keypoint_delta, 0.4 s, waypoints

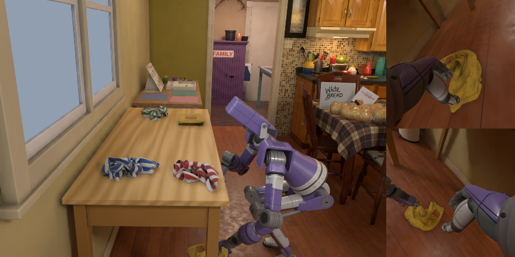R 193 998 1852, 17 99 0, -91 16 -39, 51, tips 15 13 124, 21 80 126, 4 80 126, -13 81 122. L 227 1347 1663, -2 100 2, 66 3 -75, 55, tips 15 -12 125, 21 -82 125, 4 -82 125, -13 -82 122. Base. Camera 1450, 1 30 95, 100 -2 0

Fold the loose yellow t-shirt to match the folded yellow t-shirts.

R500500500504499502496501498t499500500i499501499m500501499r500500500 L500511499497499503504499497t500499500i500500500m500501501r500500500
